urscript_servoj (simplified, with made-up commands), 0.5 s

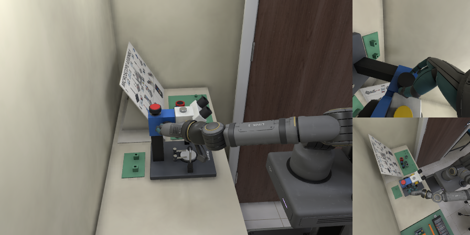R joints -79 49 -83 108 -37 24 35, 553 -39 1002, 12 -86 -49, 98 1 21, 28, tips 15 10 105, 12 65 106, 5 37 53. Torso joints 463. Base. Camera 559 764 1597, -4 -82 -57, -100 6 -2
servoj([-1.3867, 0.8632, -1.4464, 1.8763, -0.6527, 0.4256, 0.6131])
rq_move(166)
set_thumb([0.015, 0.010, 0.105])
set_index([0.012, 0.065, 0.106])
set_middle([0.005, 0.037, 0.053])
set_torso([0.463])
set_base([0.000, 0.000, 0.0000])

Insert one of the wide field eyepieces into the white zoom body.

servoj([-1.4120, 0.8661, -1.4249, 1.8456, -0.6348, 0.4847, 0.6108])
rq_move(136)
set_thumb([0.013, 0.005, 0.105])
set_index([0.012, 0.073, 0.105])
set_middle([0.005, 0.037, 0.060])
set_base([0.000, 0.000, 0.0005])
